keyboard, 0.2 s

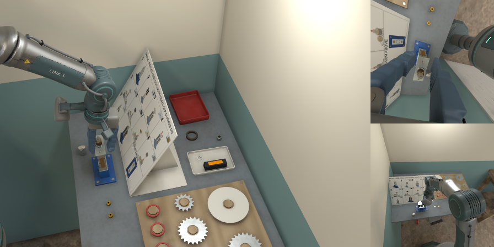R -236 967 789, -16 99 -5, -95 -17 -26, 37. Base. Camera 1145, 3 73 68, 100 -4 0

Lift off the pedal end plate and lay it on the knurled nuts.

> a9 f12 w25 i1 l3
